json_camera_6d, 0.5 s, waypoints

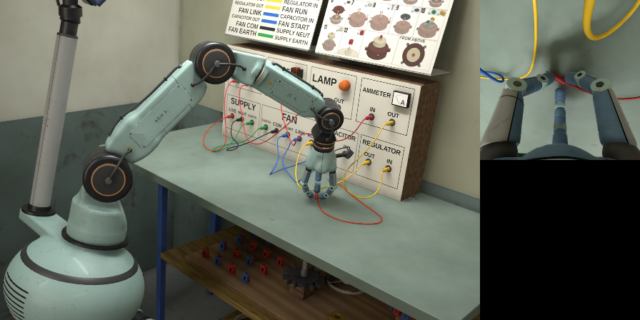R 225 95 1595, -4 86 51, -13 50 -85, 20, tips 0 -18 146, 15 9 147, -16 9 146. Base. Camera 630, 7 -94 -34
{"arm": {"position": [0.225, 0.095, 1.595], "rotation": [0.990, 0.105, -0.094, -0.135, 0.503, -0.854], "gripper": 0.020, "thumb": [0.000, -0.018, 0.146], "index": [0.015, 0.009, 0.147], "middle": [-0.016, 0.009, 0.146]}, "base": [0.000, 0.000, 0.000]}

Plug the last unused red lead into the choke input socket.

{"arm": {"position": [0.225, 0.097, 1.599], "rotation": [0.990, 0.104, -0.095, -0.135, 0.504, -0.853], "gripper": 0.020, "thumb": [0.000, -0.019, 0.147], "index": [0.016, 0.009, 0.147], "middle": [-0.015, 0.009, 0.146]}, "base": [0.000, 0.000, 0.000]}
